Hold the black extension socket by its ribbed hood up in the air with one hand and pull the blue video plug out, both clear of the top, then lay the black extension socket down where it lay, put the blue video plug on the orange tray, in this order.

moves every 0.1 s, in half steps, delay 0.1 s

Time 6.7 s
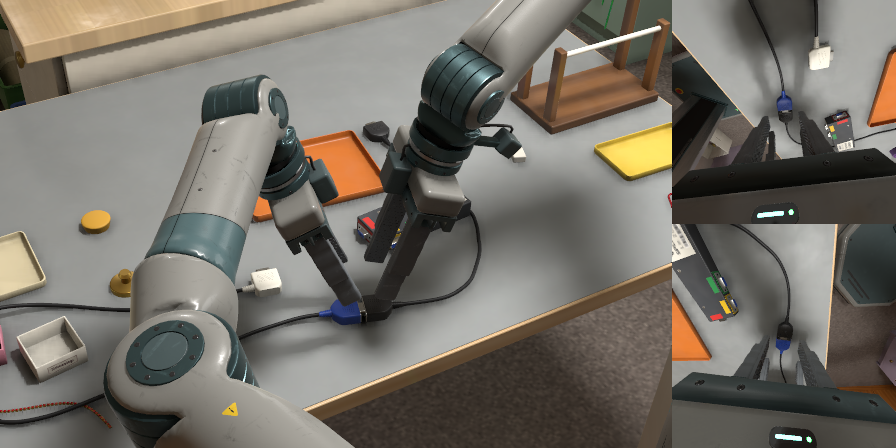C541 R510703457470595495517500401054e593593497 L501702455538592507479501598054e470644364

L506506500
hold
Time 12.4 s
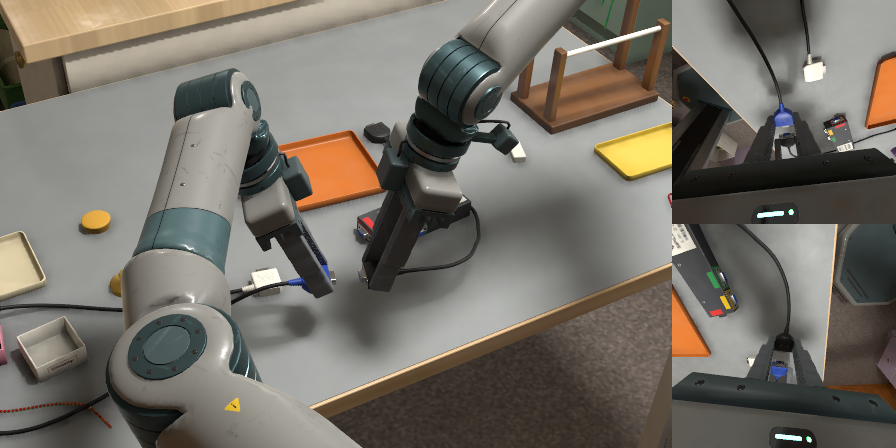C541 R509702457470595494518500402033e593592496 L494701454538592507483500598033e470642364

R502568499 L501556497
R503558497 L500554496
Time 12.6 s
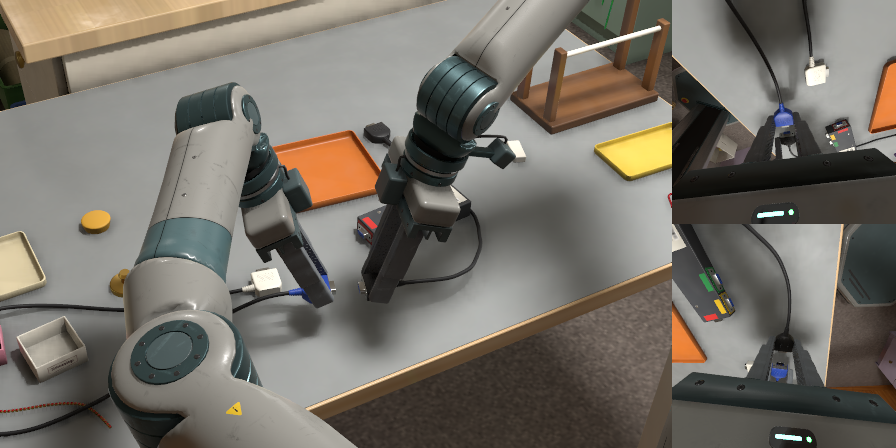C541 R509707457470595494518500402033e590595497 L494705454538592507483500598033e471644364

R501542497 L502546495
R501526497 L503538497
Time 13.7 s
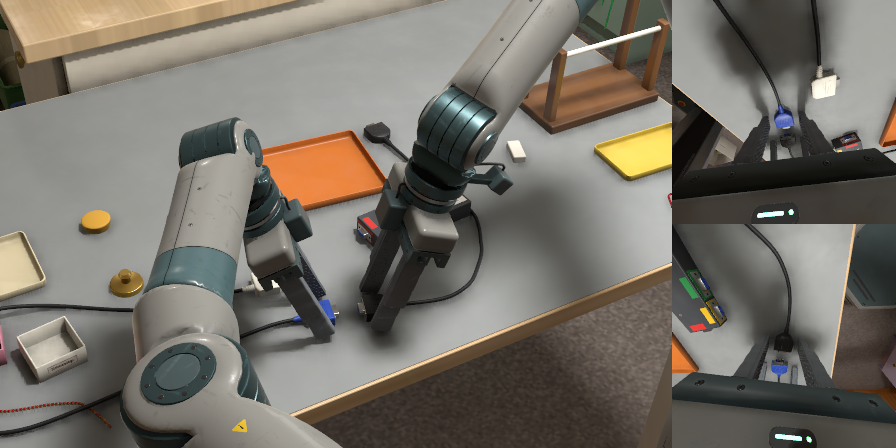C541 R509715457469595495518501402054e586600499 L494714454538592506483500598054e472650364

R498442496499500498500 L490424454500500506500e453454465
R484438493503500490500 L480422424499500509500
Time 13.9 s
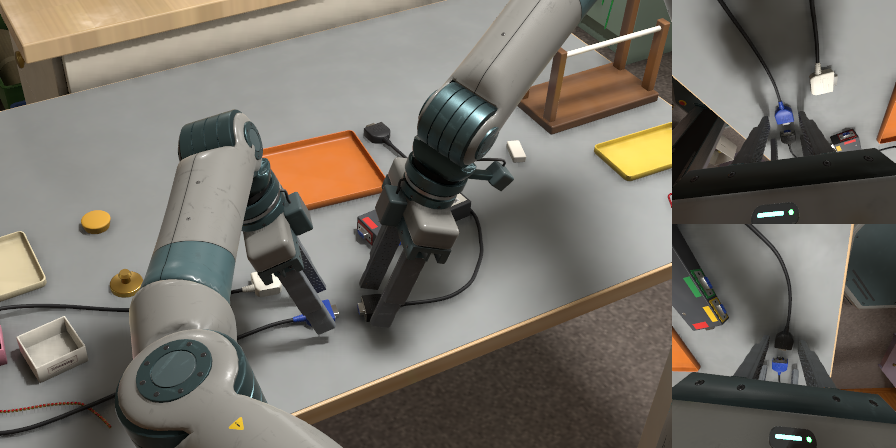C541 R509713457469595495518501402054e587599499 L494711453538592506483500598054e471649363

R467444492503500481500 L472428401498500512500
R448464489506500472500 L467436382497500514500
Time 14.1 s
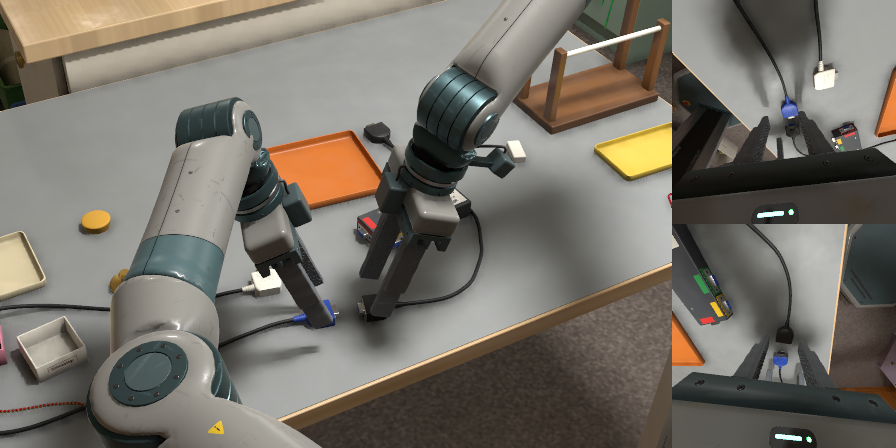C541 R509708457470595495518500402054e588595497 L492705449535593507483500598054e465645359

R436484487505502465500 L464440374497500514500
R434498486506502463500e340462447 L464442370495500515500
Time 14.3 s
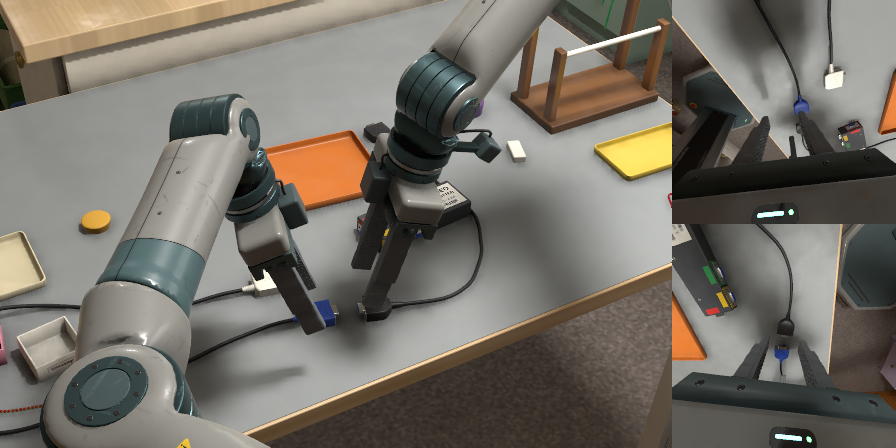C541 R506704456476597496518501402054e580587494 L490700441532595507482499598054e459642352

R437502485505500465500e360492458 L465442367495500515500
R451502486504500472500e396514473 L464442365495502515500
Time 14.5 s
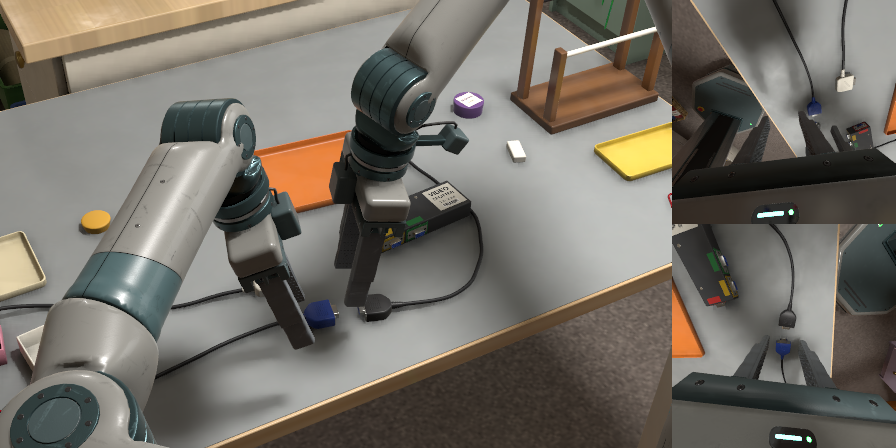C541 R500704456486599498517501402054e567583489 L487695431528596506482499598054e453639344

R465502488503500481500e429522486 L466442369495502515500
L471450387495502513500
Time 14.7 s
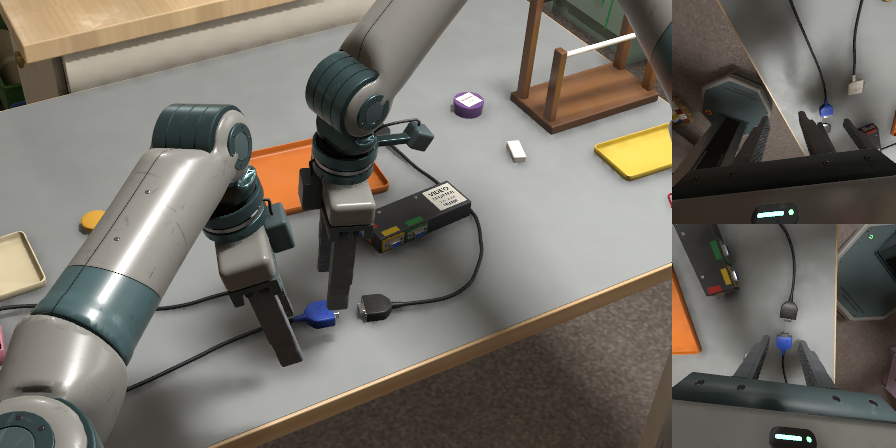C541 R496704455495600500517500402054e557583486 L484691421524597505482499598054e448635335

R490498496500500496500 L477460412496500510500
R497498497 L488474444e485478463
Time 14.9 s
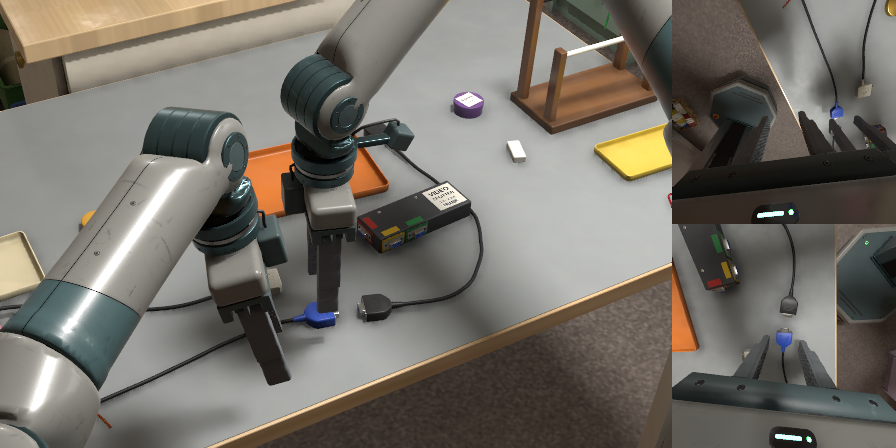C541 R494705454499600500517500402054e554584485 L482687412520598505483499598054e444632328

Re494506500 L494486470e492484481
hold
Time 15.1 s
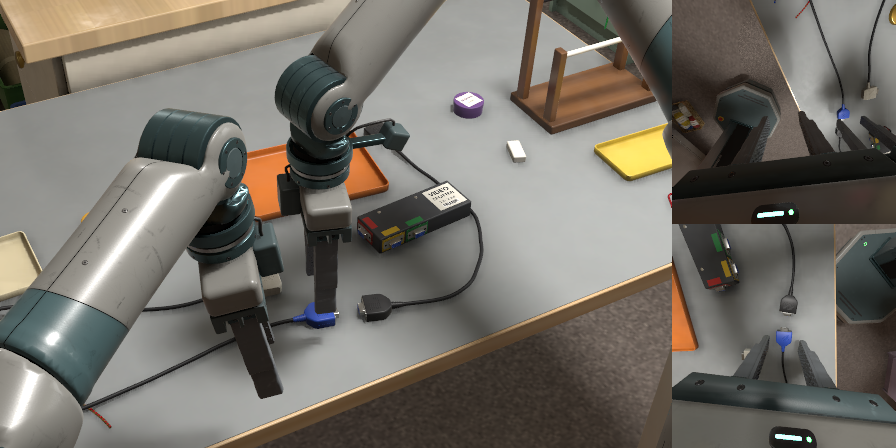C541 R493704454500600500517500401054e553585485 L480684406517598504482499598054e443630324

hold
hold
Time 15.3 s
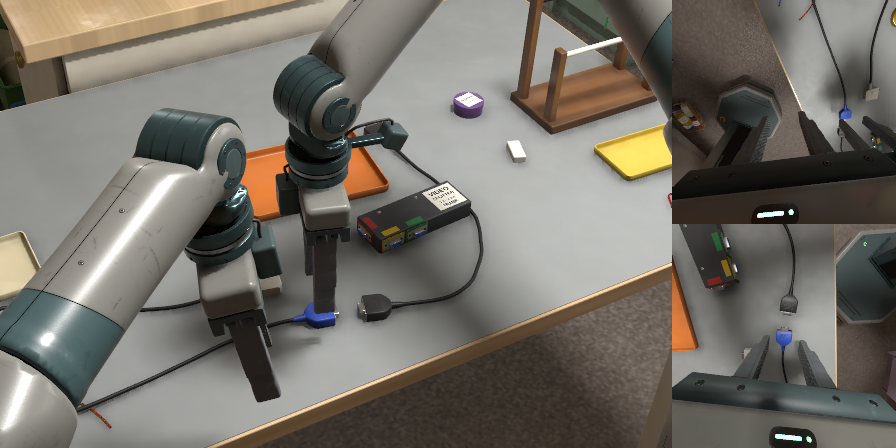C541 R493705454500600500517500401054e553585485 L480684405517598503483500598054e443629323

hold
R504508498500494500500
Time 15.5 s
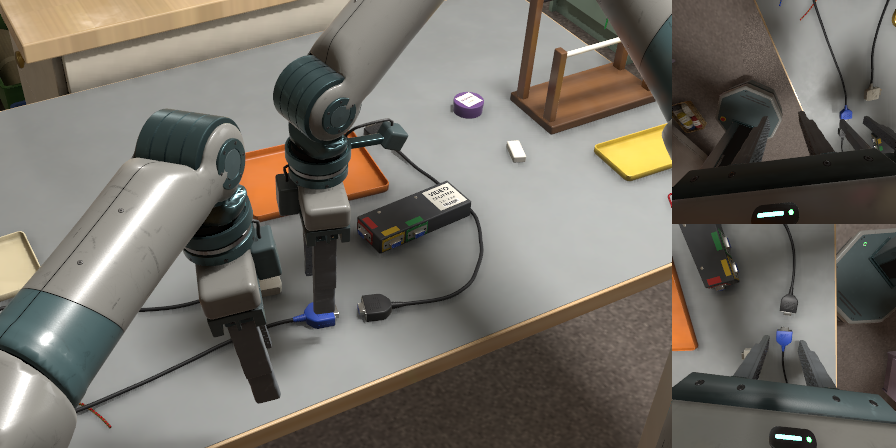C541 R493705454500600500517500402054e553585485 L480684405517598503483500598054e443628323

R506520498500490500500
R506538500500486500500
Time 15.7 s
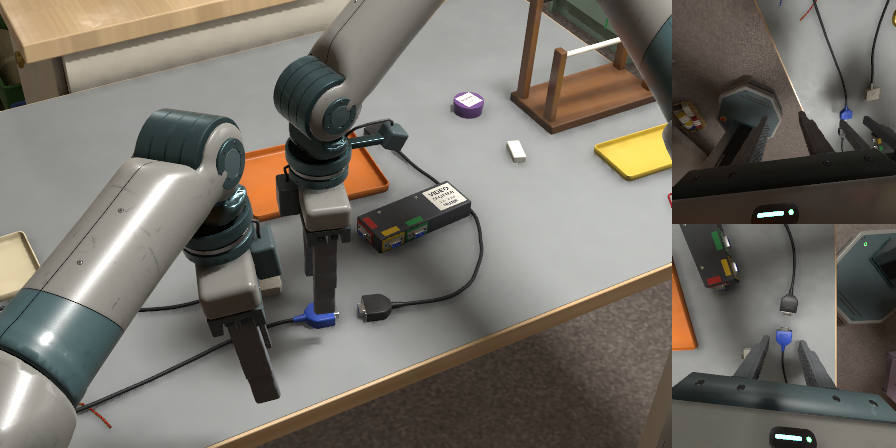C541 R493705454500600500519500402054e553585485 L480684405517598503483500598054e443628323

R506546498500488500500
R504548498
